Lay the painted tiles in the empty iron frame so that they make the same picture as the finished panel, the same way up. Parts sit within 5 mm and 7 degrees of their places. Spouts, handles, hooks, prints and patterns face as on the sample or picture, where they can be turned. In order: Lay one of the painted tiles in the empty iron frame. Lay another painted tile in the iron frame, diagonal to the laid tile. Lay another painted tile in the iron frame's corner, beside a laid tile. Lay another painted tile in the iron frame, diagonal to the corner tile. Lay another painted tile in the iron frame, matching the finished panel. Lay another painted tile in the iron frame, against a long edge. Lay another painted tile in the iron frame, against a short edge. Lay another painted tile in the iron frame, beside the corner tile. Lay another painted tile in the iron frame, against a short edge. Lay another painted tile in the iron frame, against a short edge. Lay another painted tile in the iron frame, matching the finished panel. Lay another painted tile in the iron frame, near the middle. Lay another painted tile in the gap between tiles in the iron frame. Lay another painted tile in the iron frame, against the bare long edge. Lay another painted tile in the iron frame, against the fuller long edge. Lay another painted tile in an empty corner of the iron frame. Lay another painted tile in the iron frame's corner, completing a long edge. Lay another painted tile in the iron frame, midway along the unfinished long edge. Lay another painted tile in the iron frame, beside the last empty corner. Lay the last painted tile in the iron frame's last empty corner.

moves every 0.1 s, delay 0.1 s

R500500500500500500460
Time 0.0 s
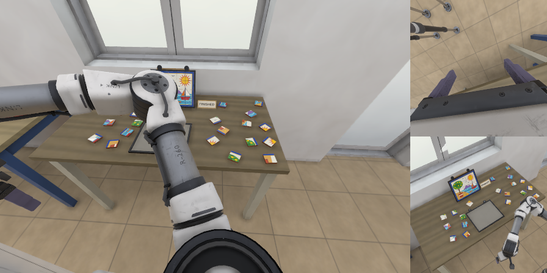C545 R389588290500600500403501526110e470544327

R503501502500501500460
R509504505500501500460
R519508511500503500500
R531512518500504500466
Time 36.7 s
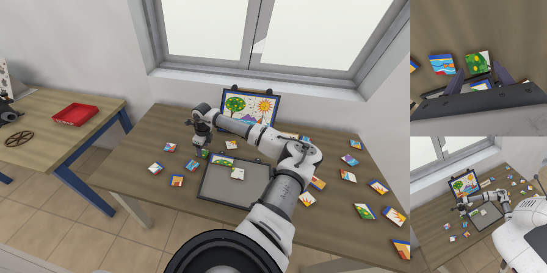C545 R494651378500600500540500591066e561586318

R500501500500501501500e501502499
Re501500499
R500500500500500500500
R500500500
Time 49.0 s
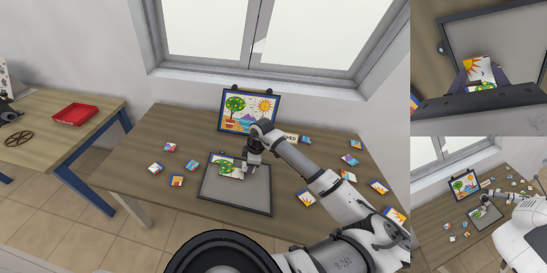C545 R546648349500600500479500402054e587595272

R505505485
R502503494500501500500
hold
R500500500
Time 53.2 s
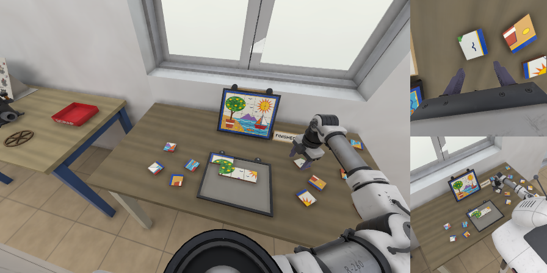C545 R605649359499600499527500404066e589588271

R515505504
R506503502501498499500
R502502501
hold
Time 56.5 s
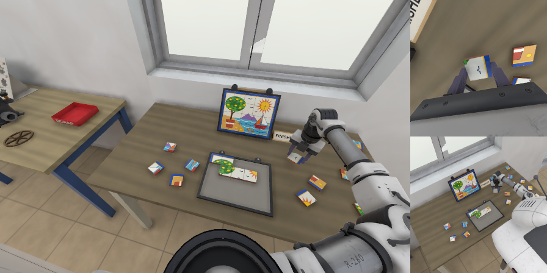C545 R597644362500600500576500435054e589586272

R466500500500467500500
R465500500500467500500
R465500500500467500500
R465500500500467500500
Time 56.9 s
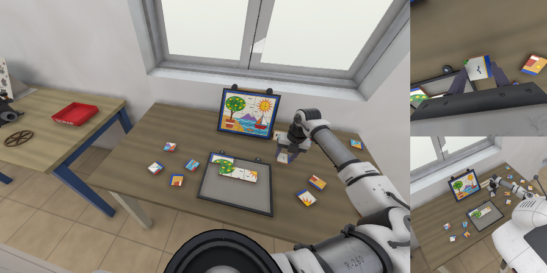C545 R583644362500600500598500478054e589585272

R466499500499467500500
R466500500499467500500
R466500500500467500500
R466500500500466501500
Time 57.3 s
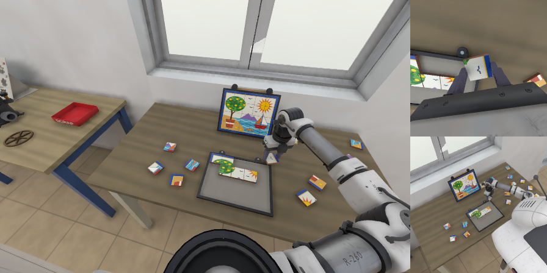C545 R571644362501600499598499520054e588584273

R466500500500466500500e497503509
R466502500500467500500
R465504500500467500500
R465506500500467500500
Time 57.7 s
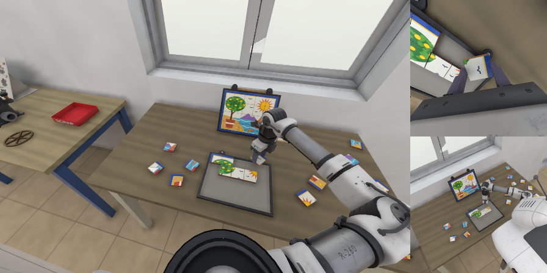C545 R555645361501600500573500568054e587585278

R467507500500469500500
R470508500499471500500
R477508500499477500500
R483507500500483501500
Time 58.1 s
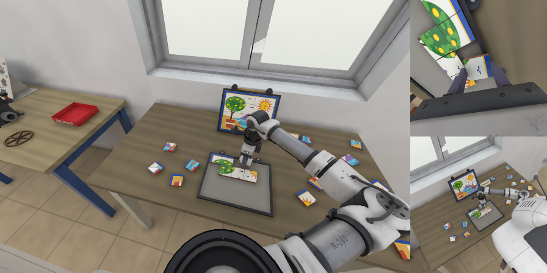C545 R541648361501600500537500593054e585585284

R491505500500491501500
R496503500500496500500
hold
hold
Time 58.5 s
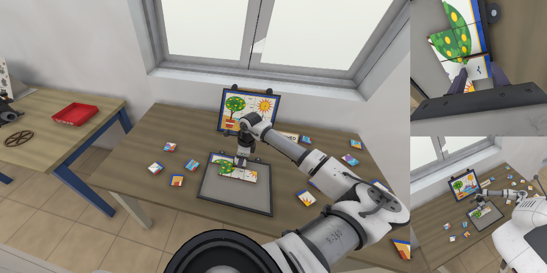C545 R538650362500600500525500597054e584586285

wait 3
R500501500
R499502500
R499504500
R500504500
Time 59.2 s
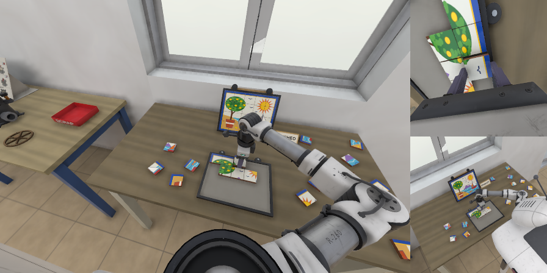C545 R538650362500600500526500597054e584586285

R499504499
R498503498
R498503498
R499503500500500500512
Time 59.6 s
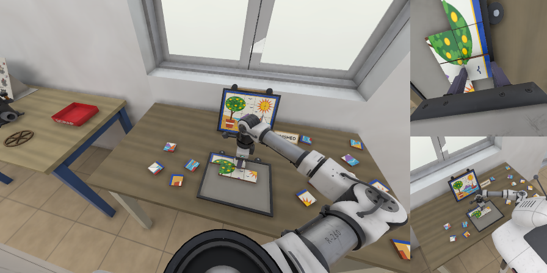C545 R537652361500600500526500597054e584587284

R500502500
hold
hold
hold
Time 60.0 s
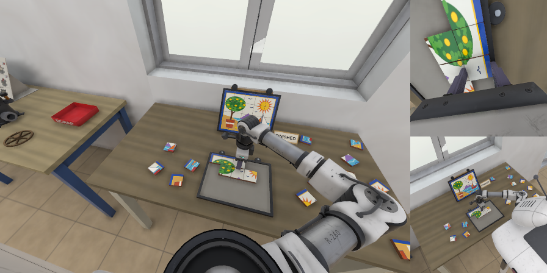C545 R537653361500600500526500597054e584587285

hold
hold
hold
R500495500
R501490500500501500500
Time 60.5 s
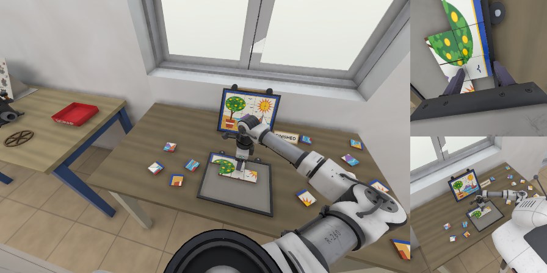C545 R537652361500600500526500597066e584587285

R505487497500503500500
R512486492500505500500
R524488484500509500500e510498474
R536492477500514500500
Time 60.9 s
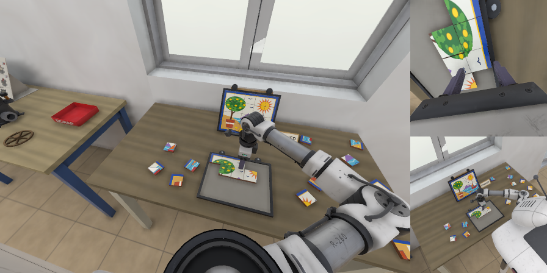C545 R542647358501600500533500594066e587585279

R543496473500517500500
R545499471500518500500
R546500470500518500500
R546500470500518500500
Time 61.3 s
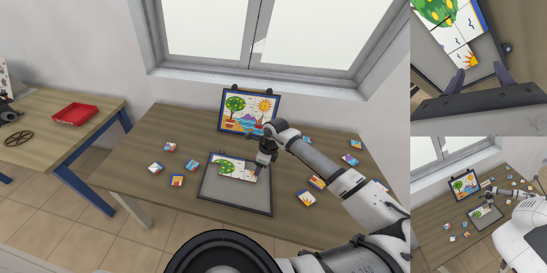C545 R558646347500600500553500585066e590584266

R546501471500518500500
R546502471500518500500e500503463
R546504471499518500500
R546506471500518500500
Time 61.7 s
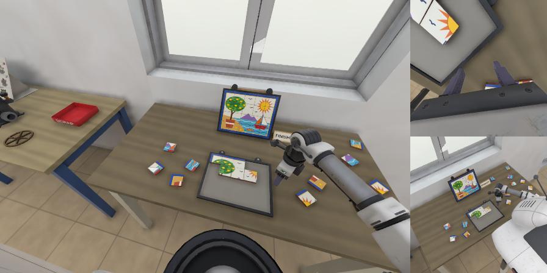C545 R580647334500600500575500566066e591585244

R544507472500518500500
R541507474500517500500
R532507479499513499500
R523507485499509499500
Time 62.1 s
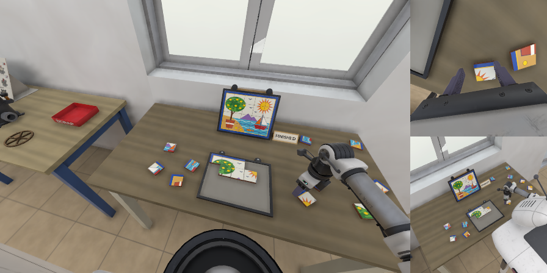C545 R595649324500600500588500548066e590586235

R512505492500505500500
R505503497
hold
hold
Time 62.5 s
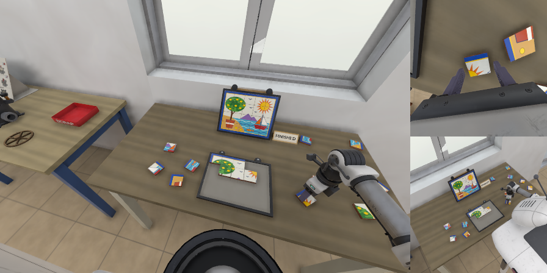C545 R600651321500600500590500543066e590586232

hold
R500500500
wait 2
R499504500
R499508499
R499510499
R499509499
